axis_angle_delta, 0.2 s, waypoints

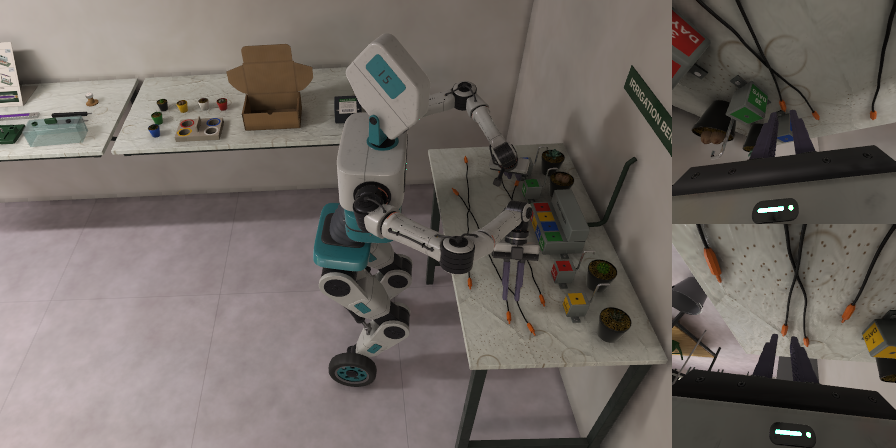R 484 -347 64, -1 -59 -81, 100 -1 0, 23. L 546 216 66, 30 52 -80, -93 35 -12, 23. Base. Camera 171 -1424 1426, -13 70 -71, 99 13 -6

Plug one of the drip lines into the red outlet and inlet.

right position: 0.0 -0.6 -0.9; rotation: 0.00 0.00 -1.00 0.8
left position: 0.3 0.5 -0.9; rotation: -0.11 0.03 -0.99 0.3
base: 0.0 0.0 0.0
